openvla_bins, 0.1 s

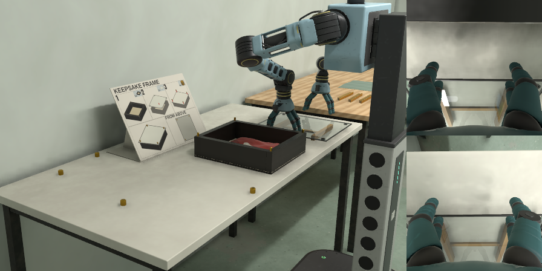R 558 -126 2394, -5 97 23, 82 17 -55, 112, tips 19 -66 131, 19 66 131, -19 66 131, -19 -66 131. L 339 -33 2092, 5 93 36, -82 -17 55, 112, tips 19 66 131, 19 -66 131, -19 -66 131, -19 66 131. Base. Camera 1446, 0 -96 -30

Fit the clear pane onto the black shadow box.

128 132 129 128 128 128 255 128 128 128 128 128 128 128 128 128 128 128 128 128 132 129 128 128 128 255 128 128 128 128 128 128 128 128 128 128 128 128 128 128 128
